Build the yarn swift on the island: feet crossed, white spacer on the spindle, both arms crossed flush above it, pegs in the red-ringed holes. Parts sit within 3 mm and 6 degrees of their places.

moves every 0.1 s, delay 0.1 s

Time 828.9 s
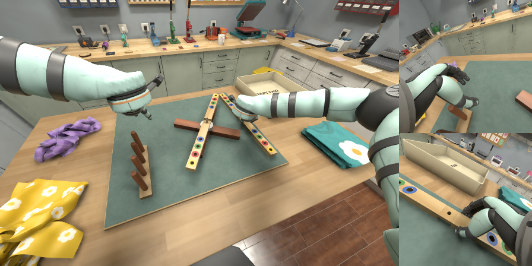C548 R555605366487593535594500534026t513520604i520558605m505559605e591537298 L452573336517591537590500457043t512488605i520433606m505433605e407504274 E495537

R500489498503500501500
R500492498502500500500
R500494499
R500496499501500500500
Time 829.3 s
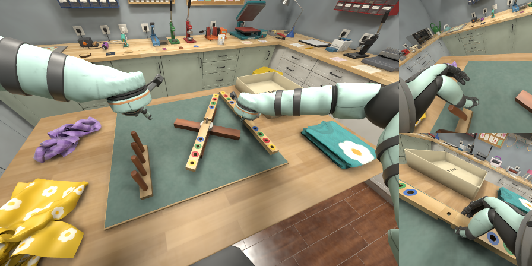C548 R555602366486591539594500534026t513520604i520558605m505558604e592533297 L452573336517591537590500457043t512488605i520433606m505433605e407504274 E495537

hold
hold
R499488498
R498477498500499501500
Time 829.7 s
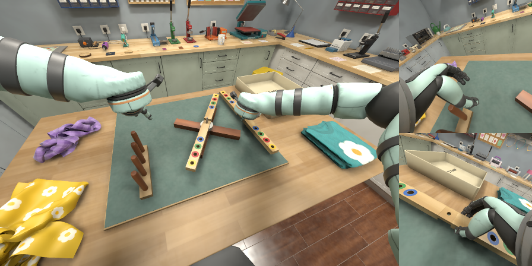C548 R555601366486591539594499534026t513520604i520558605m505558604e592533297 L452573336517591537590500457043t512488605i520433606m505433605e407504274 E495537

R493468496500494501500 L500498498
R488465493501490500500
R483472491501487500500
R480482490501484500500
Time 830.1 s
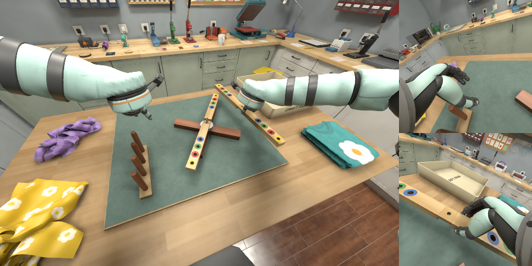C548 R551588364482591538590500544026t513520604i520558605m505558604e594527294 L452573336517591537590500457043t512488605i520433606m505433605e407504274 E495537

R479490491501483500500
R479495492500484500500
R478497491500484500500
R478497491501483500500
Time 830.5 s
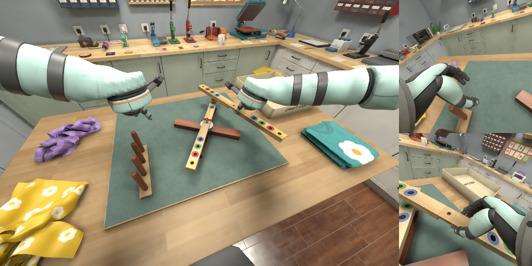C548 R541585360473591533576499565026t513520604i520558605m505558604e596525292 L452573336517591537590500457043t512488605i520433606m505433605e407504274 E495537

R478497491501483501500
R478497492500484501500
R478498492500484500500
R478498492501483500500
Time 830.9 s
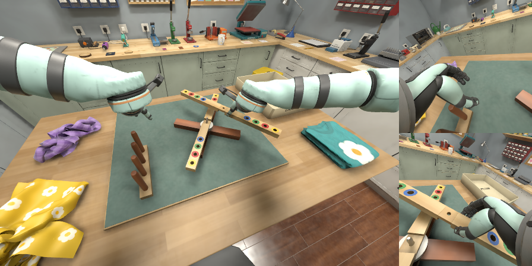C548 R531585357465590525557499582026t513520604i520558605m505558604e596525292 L452573336517591537590500457043t512488605i520433606m505433605e407504274 E495537

R477498493501483501500
R477498493500484501500
R479498493500486501500
R483500494501488500500
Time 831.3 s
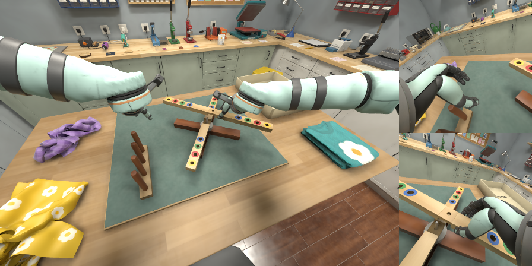C548 R521585354460590516535499594026t513520604i520558605m505558604e596527293 L452573336517591537590500457043t512488605i520433606m505433605e407504274 E495537

R489504496501492500500
R495506498500496501500
R499504499
hold
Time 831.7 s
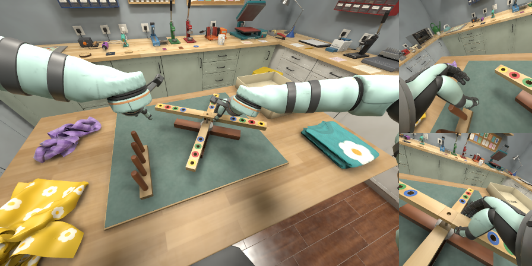C548 R517587353458590512525499597026t513520604i520558605m505558604e595529294 L452573336517591537590500457043t512488605i520433606m505433605e407504274 E495537

hold
hold
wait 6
R500499499499500501500
R500503499
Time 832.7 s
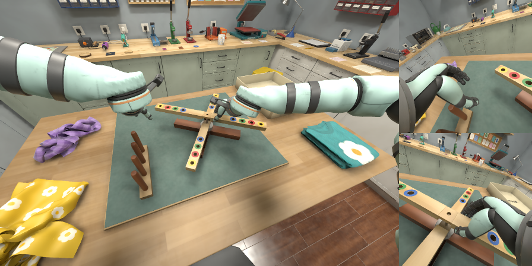C548 R517587353458590512525499597026t513520604i520558605m505558604e595529294 L452573336517591537590500457043t512488605i520433606m505433605e407504274 E495537

R500506499
R500506499
R500506499
R500506498
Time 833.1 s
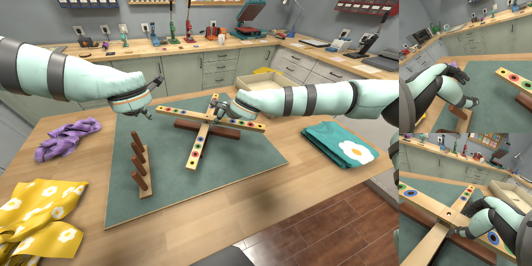C548 R517591353457590511525500597026t513520604i520558605m505558604e595531295 L452573336517591537590500457043t512488605i520433606m505433605e407504274 E495537

R500505498
R500503499i498481493
R500501499
hold
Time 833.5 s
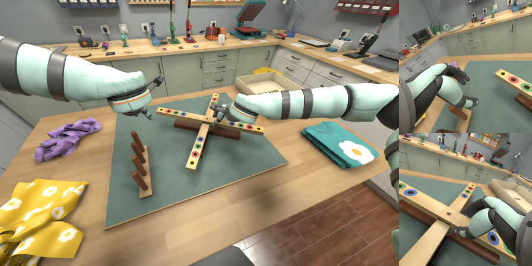C548 R517593353457590511525500597026t513520604i520558605m505558604e595533295 L452573336517591537590500457043t512488605i520433606m505433605e407504274 E495537

hold
R500498499
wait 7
R500499499500501500500
R500501499
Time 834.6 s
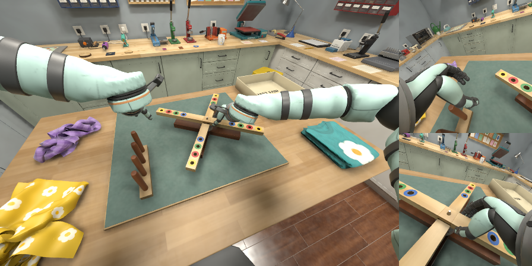C548 R517594353457590511525500597026t513520604i520558605m505558604e595533295 L452573336517591537590500457043t512488605i520433606m505433605e407504274 E495537

R500503499500500500500
R500504499
R500504498
R500502498
